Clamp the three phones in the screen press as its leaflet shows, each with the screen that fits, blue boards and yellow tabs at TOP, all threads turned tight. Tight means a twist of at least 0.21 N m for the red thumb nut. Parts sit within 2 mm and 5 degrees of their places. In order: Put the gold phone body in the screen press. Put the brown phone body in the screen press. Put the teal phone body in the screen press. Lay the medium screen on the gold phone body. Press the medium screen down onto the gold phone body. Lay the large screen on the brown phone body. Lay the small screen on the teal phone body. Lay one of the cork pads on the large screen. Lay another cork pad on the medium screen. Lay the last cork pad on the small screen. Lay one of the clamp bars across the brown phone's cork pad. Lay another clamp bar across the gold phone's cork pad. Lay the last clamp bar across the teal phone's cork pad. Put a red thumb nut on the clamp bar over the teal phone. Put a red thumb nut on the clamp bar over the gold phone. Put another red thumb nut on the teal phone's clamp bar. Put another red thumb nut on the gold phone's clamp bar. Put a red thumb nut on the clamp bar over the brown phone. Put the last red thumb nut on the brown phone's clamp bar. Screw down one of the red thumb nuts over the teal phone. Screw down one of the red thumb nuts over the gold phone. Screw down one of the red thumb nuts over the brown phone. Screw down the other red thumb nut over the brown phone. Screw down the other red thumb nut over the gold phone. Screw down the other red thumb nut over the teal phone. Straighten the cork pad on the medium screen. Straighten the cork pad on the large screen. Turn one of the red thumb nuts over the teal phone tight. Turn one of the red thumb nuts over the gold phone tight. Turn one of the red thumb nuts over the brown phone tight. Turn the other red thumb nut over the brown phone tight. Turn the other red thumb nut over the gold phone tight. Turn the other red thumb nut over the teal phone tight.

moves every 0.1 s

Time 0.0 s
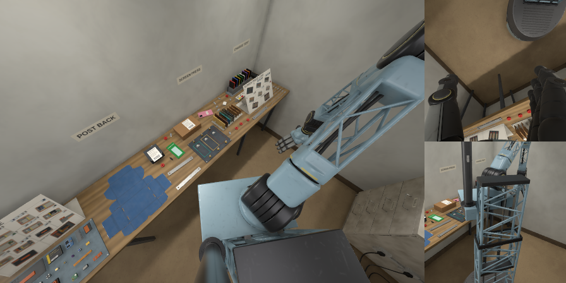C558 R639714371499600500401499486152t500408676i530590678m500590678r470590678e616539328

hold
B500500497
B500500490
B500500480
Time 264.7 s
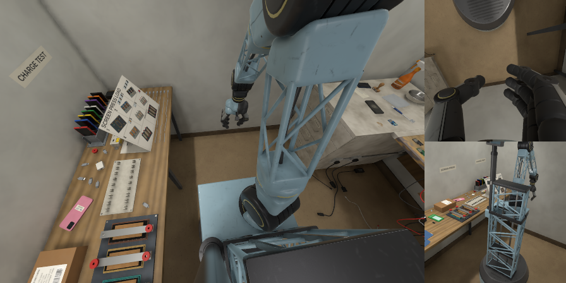C558 R532662381500600500401500513043t500466676i530532678m500532678r470532678e531505304

B564500501
B561500501
B555500501
B548500500
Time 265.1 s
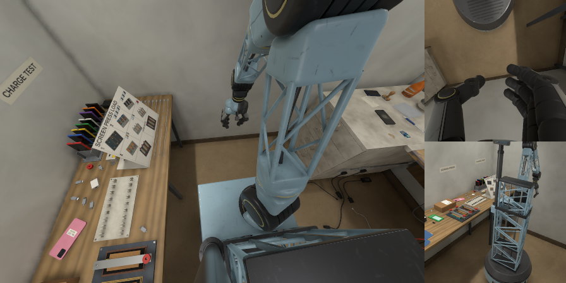C558 R532662381500600500401500513043t500466676i530532678m500532678r470532678e531506304

B539500500
B529500500
B518500500
B507500501
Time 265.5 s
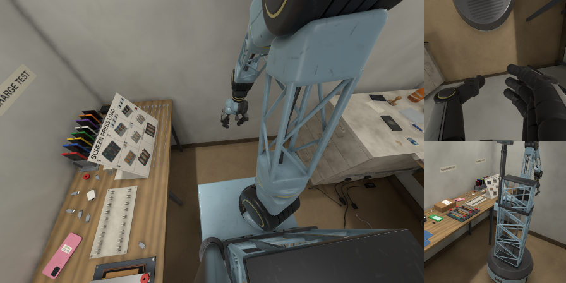C558 R532662381500600500401500513043t500466676i530532678m500532678r470532678e531506304

B500500504
B499500509
B500500516
B500500523
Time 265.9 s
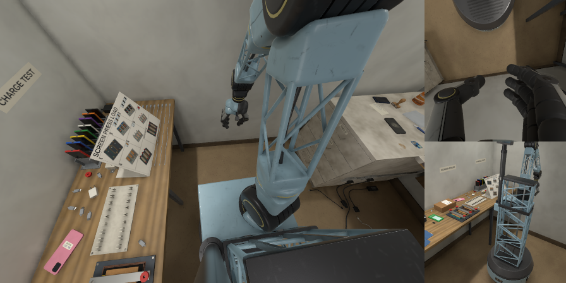C558 R532662381500600500401500513043t500466676i530532678m500532678r470532678e531506304

B500500530
B500500536
R499500500 B500500541
B500500546
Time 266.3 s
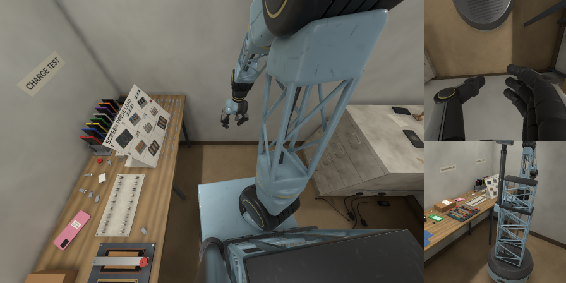C558 R532662381500600500401500513043t500466676i530532678m500532678r470532678e531505304

B500500552
B500500557
B500500561
B500500565
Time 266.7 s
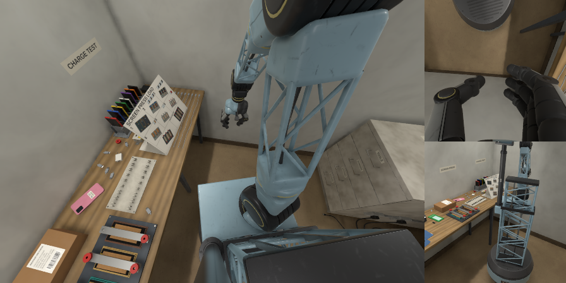C558 R532662381500600500401500513043t500466676i530532678m500532678r470532678e531505304

B500500568
B500500572
B500500575
B500500577
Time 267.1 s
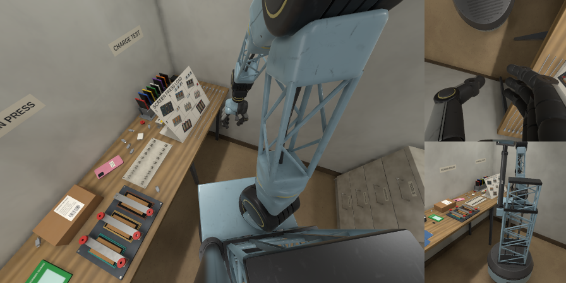C558 R532662381500600500401500513043t500466676i530532678m500532678r470532678e531506304

R499500500 B500500578
B500500579
B500500579
B500500579
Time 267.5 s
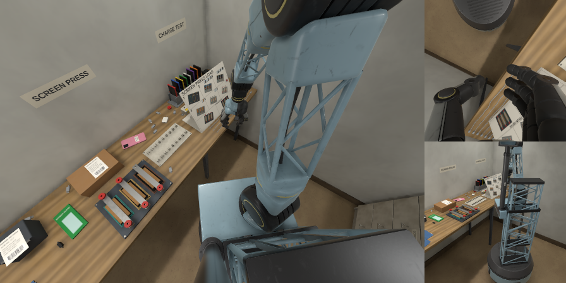C558 R531662381500600500401500513043t500466676i530532678m500532678r470532678e530506304

B500500579
B500500578
B500500577
B500500574
